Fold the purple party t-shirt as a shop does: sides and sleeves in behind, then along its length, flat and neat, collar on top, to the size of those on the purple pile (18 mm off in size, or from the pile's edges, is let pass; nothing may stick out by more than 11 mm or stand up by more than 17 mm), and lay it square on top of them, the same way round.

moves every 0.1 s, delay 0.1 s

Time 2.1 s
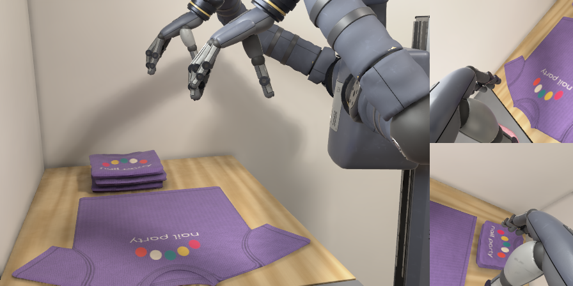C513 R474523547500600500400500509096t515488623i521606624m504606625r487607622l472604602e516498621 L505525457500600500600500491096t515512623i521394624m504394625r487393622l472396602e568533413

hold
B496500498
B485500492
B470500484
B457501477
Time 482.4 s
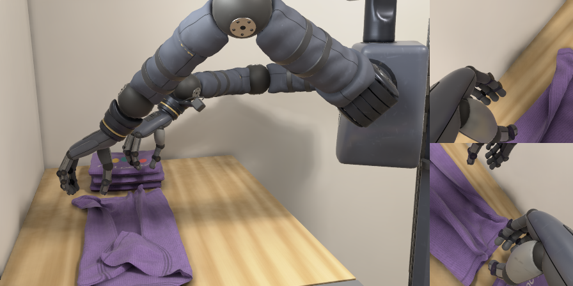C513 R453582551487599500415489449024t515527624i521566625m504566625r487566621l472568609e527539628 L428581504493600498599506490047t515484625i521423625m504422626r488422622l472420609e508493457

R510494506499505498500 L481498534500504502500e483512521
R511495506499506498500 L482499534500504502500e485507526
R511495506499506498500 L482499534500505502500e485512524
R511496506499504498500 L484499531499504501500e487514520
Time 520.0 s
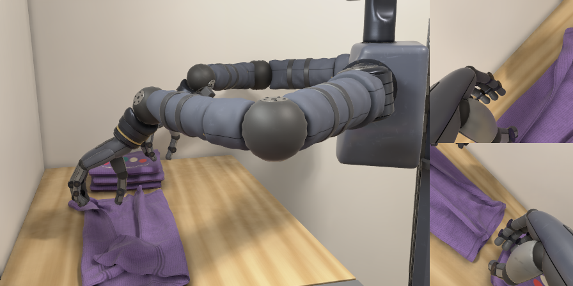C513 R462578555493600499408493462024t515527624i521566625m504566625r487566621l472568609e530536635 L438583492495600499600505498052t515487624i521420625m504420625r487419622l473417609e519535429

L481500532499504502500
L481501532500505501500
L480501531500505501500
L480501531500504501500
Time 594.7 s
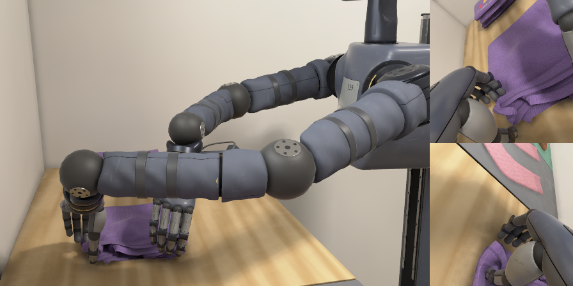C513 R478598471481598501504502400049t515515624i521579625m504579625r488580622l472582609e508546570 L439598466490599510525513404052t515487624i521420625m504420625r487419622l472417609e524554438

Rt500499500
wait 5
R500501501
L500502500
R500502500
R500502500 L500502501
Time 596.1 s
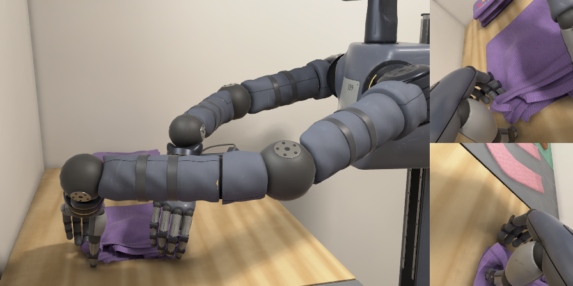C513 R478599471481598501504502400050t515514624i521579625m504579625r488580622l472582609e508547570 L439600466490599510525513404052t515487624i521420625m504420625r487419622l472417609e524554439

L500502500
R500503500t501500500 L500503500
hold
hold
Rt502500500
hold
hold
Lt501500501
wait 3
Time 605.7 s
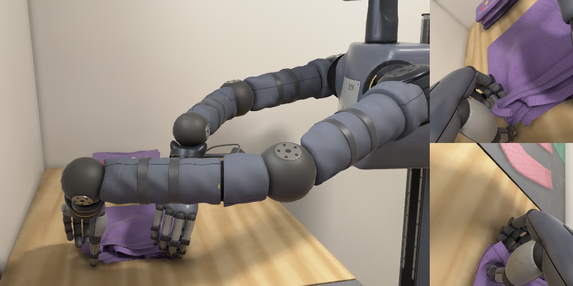C513 R478600472476596511504513401037t515520625i520573626m504571626r488570622l472570609e509544566 L439600467489598514525516404040t514485624i521429626m504430626r487430622l472425609e525555439

R497505505504500502500t500505500m500494500r500494500l500495500 L499506505504500500500t501494501i500507500m500506500r500506500l500505500
R497506506504500502500t500505500i500494500m500494500r500494500l501495500 L499506505505501501500t501495500i500507499m500506499r500506500l500505500
R498505505504500503500t500506500i500495500m500494500r500494500l501495500 L499507504505501501500t501494500i500507500m500506500r500506500l500505500
R498505505505500503500t500506500i500495500m500494500r500494500l500495500 L499507504506500501500t501493500i500506500m500505500r500506500l500506500
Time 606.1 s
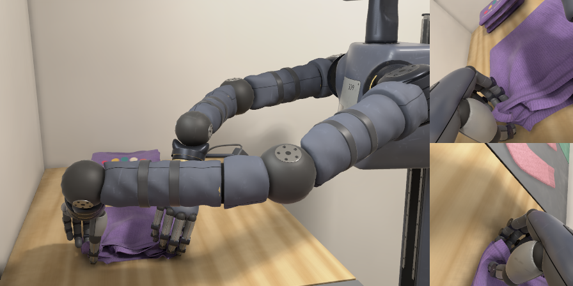C513 R478600473473595515504517402025t515526625i521568625m504564626r488562622l472563609e509543565 L439600468488598519524521405030t514481625i521436626m504437625r487438622l472431609e524556440

R497505505505500503500t500506500i500495500m500494500r500494500l500495500 L498507505507500501500t501493500i500506500m500505500r500506500l500506500
R497505505505500503500t500506500i500495500m500494500r500494500l500495500 L498507504508500501500t501494500i500507499m500505500r500506500l500506500
R498505505505500502500t500507499i500495500m500494499r500494499l500495500 L499506504508500501500t501494500i500507500m500505500r500506499l500506500
R498505505t500508499i500495500m500493499r500494499l500495500 L499506503506500501500t501494500i500506500m500505500r500506499l501506500
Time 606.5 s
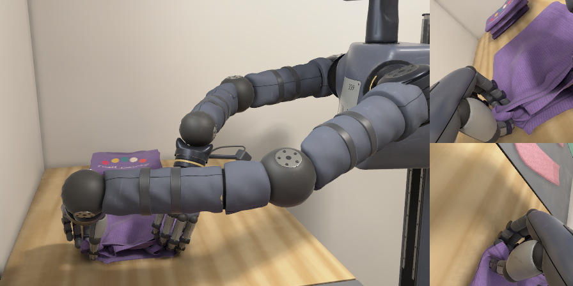C513 R478600475468593520503522403013t515531625i521561625m504557626r488554622l472557609e509541565 L438600470486595527524530408016t514474624i521443626m504444625r487445622l472438610e525558440

R497505504502500501500t500508499i501495500m500493499r500495500l500495500 L499506503505500500500t501494500i500507499m500506500r500506500l501506500
R497505505t501503499i501494500m500493499l500495500 L499506504504501500500t501494500i500508498m500506500l500506500
R497505505i500494500m501493499 L499506504503501500500t501493500m500505499l500506500
Ri500493499 L499506504t502489497i499509497m500504498l500505499
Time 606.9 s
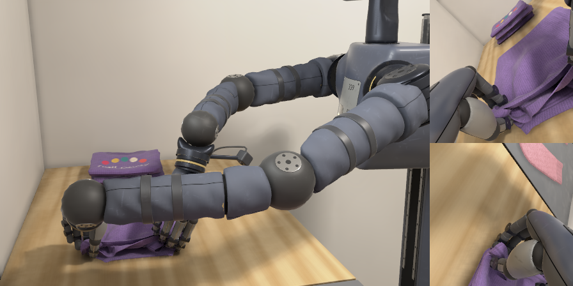C513 R478600476466591523503525403008t514532626i521557626m503553627r488548622l472550609e509540564 L438600471485593534523537410006t514470625i522448626m504450626r487453622l472446610e524559441

R498505503i500492498 Lt503476492i498515494m501507496
R498505503i500494499 Lt505465485i497521490m501511494
Rt502517496i499493498m500494497 Lt505465484
Rt503530490i498487494m500491495 L500505502t505465484m502511494
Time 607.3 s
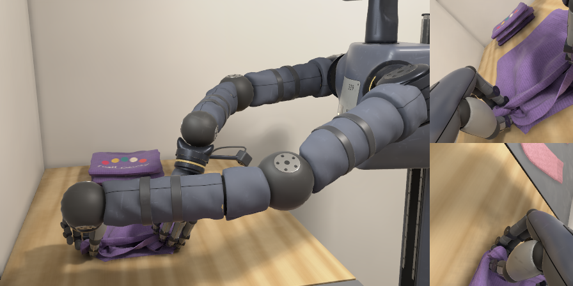C513 R477600476466591523503525403008t514529625i522552626m504550627r488547622l472549609e509540565 L438600471485592535523538410002t514468625i524451625m503451626r487453622l472451609e524559442

Rt505539483i498481491m501488493 Lt506465484i497521490
hold
hold
Rt506536484 Lm503511494
Ri499481491
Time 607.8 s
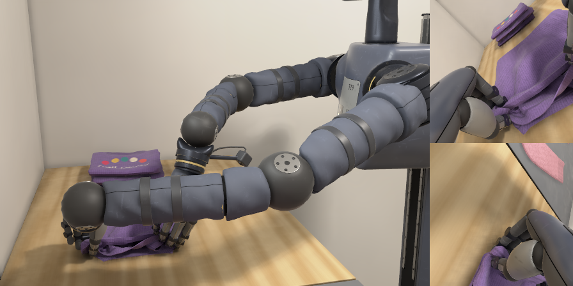C513 R477600477466591523503525403003t513533625i520551626m503550627r488547622l472549609e509541565 L438600472485592535523538410002t513467624i521450626m502451626r487453622l472451609e524559442

L499504501
R499501501500500499500t506536484 L499502501
R499498502499500499500 L499500501499500499500
R499495502498499499500 L499496501498500499500
R499491502497499499500 L500493502497500500500
R500488503496499498500t504531488i498484493m502488494 L500489502497499500500
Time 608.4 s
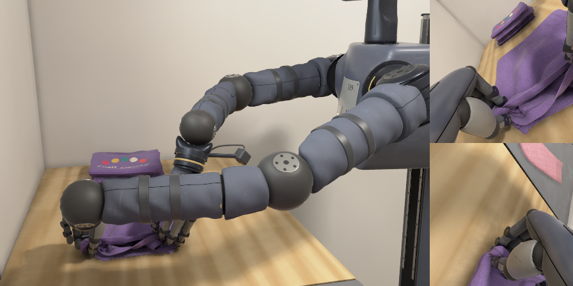C513 R477599477467592522503524403002t514534625i522551626m503551627r488547622l472549609e509540566 L438599472486593534523536410002t513467624i521450626m502451626r487453622l472451609e524559441

R500487503495500498500t503523492i498488495m501491495 L500487501496499500500
R499487503495500499500t503519494i501490496m500491496 L499487502495500500500
R500487503494500499500 L499487503495500500500
R500487504494500498500m501492496 L499487503495500500500
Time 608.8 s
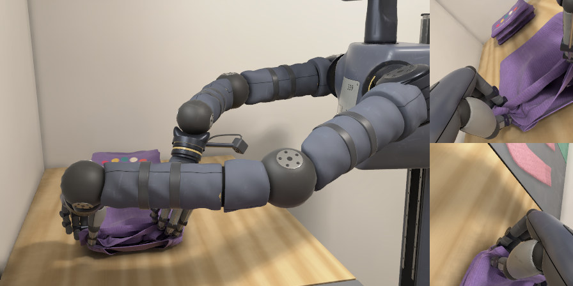C513 R477594478469594515505518402002t514534625i520552626m503550627r488547622l472549609e507539571 L438594472486595528524531408001t513467624i521450625m502451626r487453622l472451609e525557439

R500488504494500498500 L499487503495499500500
R500489503495500499500 L500489503495499500500
R500492503496500500500 L500491502496500500500
R500494502497500500500 L500493501497500500500
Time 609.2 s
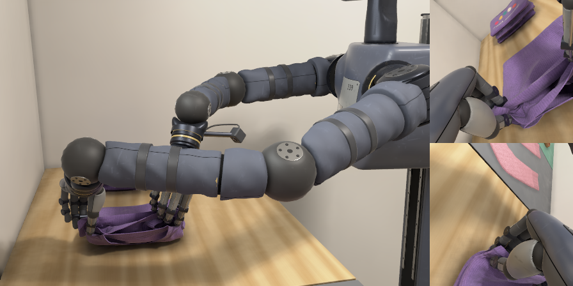C513 R477589479471595507505509401002t515534625i522552626m503550627r488547622l472549609e505539577 L437589473486597521525524406001t513467624i521451625m502451626r487453622l472451609e525554438

R500496502498500499500 L500496502
hold
R500500500
L500500500
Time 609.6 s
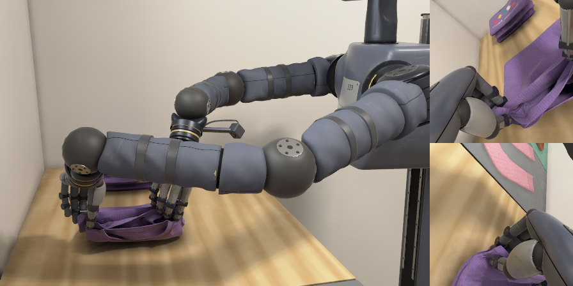C513 R477587480472596504505506400002t515534625i522552626m503550627r488547622l472549609e504539579 L437587474486597518525521406001t513467624i521451625m502451626r487453622l472451609e525553438

hold
hold
R500498501 L500497501
R500496502 L500495502499500501500
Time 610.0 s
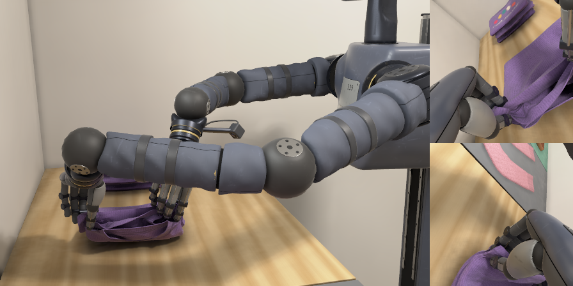C513 R477587480472596504505506400002t515534625i522552626m503550627r488547622l472549609e504539579 L437587474486597518525521406001t513467624i521451625m502451626r487453622l472451609e525553438

R500492504499500500500 L500492503498500501500
R500490505498500500500e498493509 L500490504
R500488506498500500500 L499487506499501501500
R499487507498500500500 L499486507498501501500
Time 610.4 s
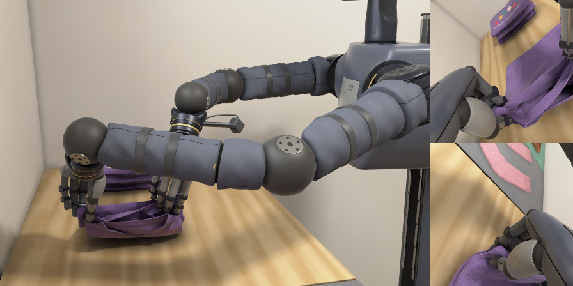C513 R476583481472596502505504400002t515534625i522552626m503550627r488547622l472549609e504538581 L437583475485597516525520405001t513467624i521451625m502451626r487453622l472451609e524552438

R500487507498500500500 L499486507498500501500
R499487508498500500500 L499486507498500501500
R499487508498500500500 L498486508498500501500
R499487509498500499500 L498487508498500501500e498491501
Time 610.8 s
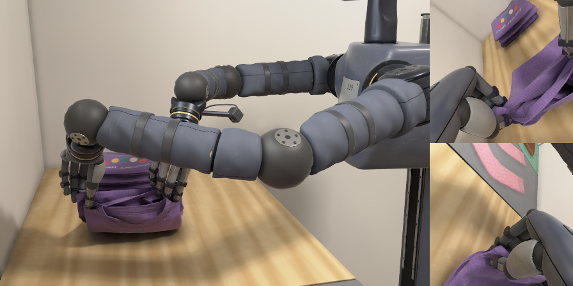C513 R476578484472596499505501400002t515534625i522552626m503550627r488547622l472549609e503536585 L436577478483598514524518404001t513467624i521451625m502451626r487453622l472451609e523549438

R499487509498500499500 L498488508499499501500e499493500
R499487509498500500500 L498487508499499501500e498493501
R499488510498500500500 L499488509498500501500
R498488511498500499500 L498487510
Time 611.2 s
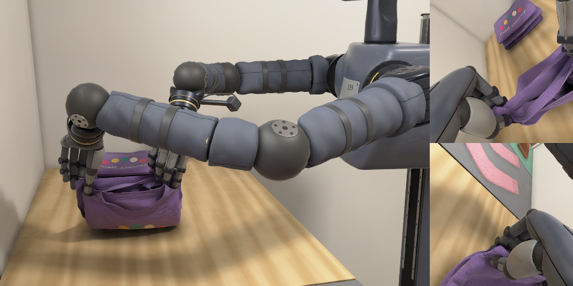C513 R476572488472596497505498400002t515534625i522552626m503550627r488547622l472549609e502534590 L435572481482598511524516404001t513467624i521451625m502451626r487453622l472451609e522546439

R498488511 L498488510499500501500
R498488510499500500500 L498489510499500501500
R498489511499500500500 L498489510499500502500
R498490511 L499489510
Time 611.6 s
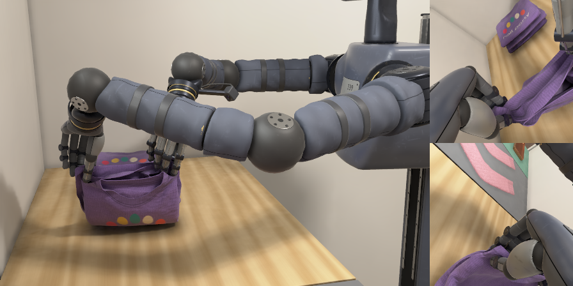C513 R475567492473596495505496400002t515534625i522552626m503550627r488547622l472549609e502533595 L434567486480598510524514404001t513467624i521451625m502451626r487453622l472451609e521543440

R498490512 L499490511
R498490512 L498490511500500501500
R498490512 L498490511
R498491512 L498490511500500501500
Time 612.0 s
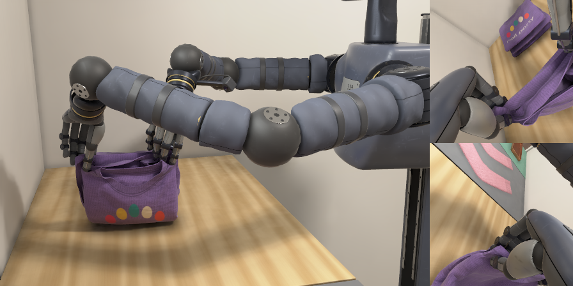C513 R474563498473596494505495400002t515534625i522552626m503550627r488547622l472549609e502531599 L433563490479597509524514404001t513467624i521451625m502451626r487453622l472451609e519541442

R498492510 L498492510
R498493509 L498494508500499501500
R499495507 L499495506
R499497505e500495503 L500496504499500501500
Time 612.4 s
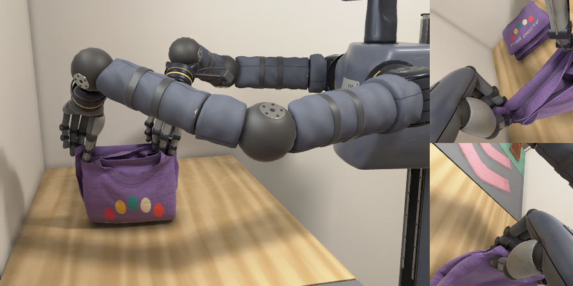C513 R473560502473596494505495400002t515534625i522552626m503550627r488547622l472549609e502530603 L432560494477597509525515404001t513467624i521451625m502451626r487453622l472451609e518540444

L500498502
hold
hold
hold
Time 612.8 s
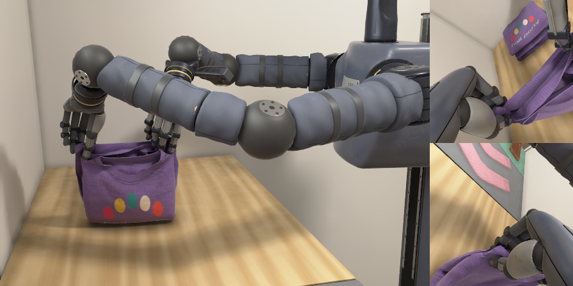C513 R472559503473596494505495400002t515534625i522552626m503550627r488547622l472549609e502529604 L432559495477597508524514404001t513467624i521451625m502451626r487453622l472451609e517539445

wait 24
R500499500
R500497501 L500498501
R500496502 L500496502
R500494503 L500493503
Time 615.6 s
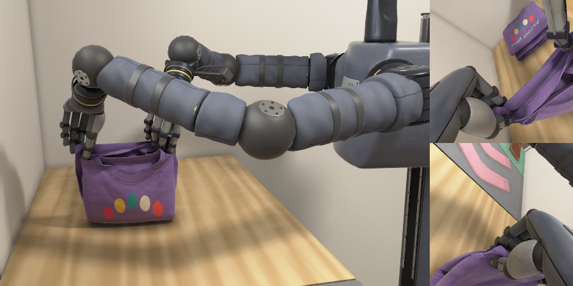C513 R472559503473596494505495400002t515534625i522552626m503550627r488547622l472549609e502529604 L432559495477597508524514404001t513467624i521451625m502451626r487453622l472451609e517539445

R500491504 L500491503501500500500
R500489505 L500490503
R500488504 L500489503
R500487502 L499487503
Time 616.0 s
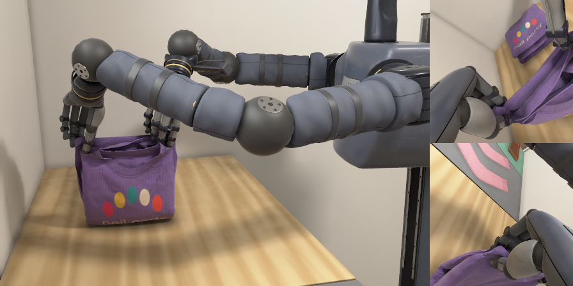C513 R472555504473596494505495400002t515534625i522552626m503550627r488547622l472549609e502527605 L432555496477597509524515404001t513467624i521451625m502451626r487453622l472451609e517537446

R500487502 L500487502
R500487501 L500487501
R500487500 L500487500
R500488499 L500488500
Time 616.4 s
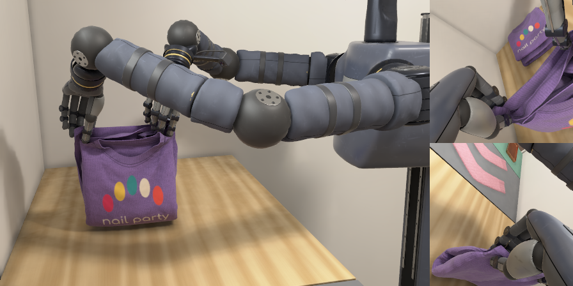C513 R472550505473596494505495400002t515534625i522552626m503550627r488547622l472549609e503525605 L432550497477597509524515404001t513467624i521451625m502451626r487453622l472451609e516534447

R500490500 L501490500
R500493500 L501493500
R500495500 L500495500
hold
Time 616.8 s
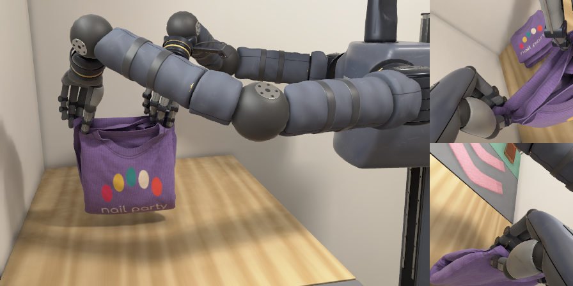C513 R472546505473596494505495400002t515534625i522552626m503550627r488547622l472549609e503523604 L432546497477597509524515404001t513467624i521451625m502451626r487453622l472451609e515532448

hold
hold
hold
L500499500
